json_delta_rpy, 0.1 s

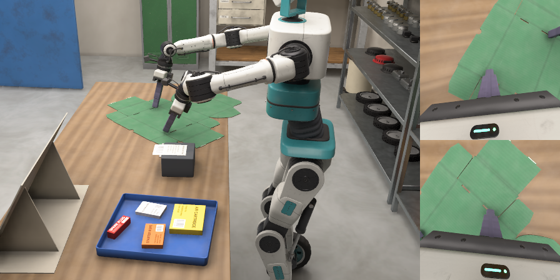R 645 -195 18, 21 17 -96, 0 -98 -17, 0. L 531 42 19, 43 -16 -89, 1 -98 17, 0. Base. Camera 58 1769 868, 15 -88 -45, -98 -18 2

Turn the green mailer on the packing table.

{"right": {"position": {"x": 3.0, "y": 1.0, "z": 0.0}}, "left": {"position": {"x": -14.9, "y": -10.1, "z": 0.0}}}
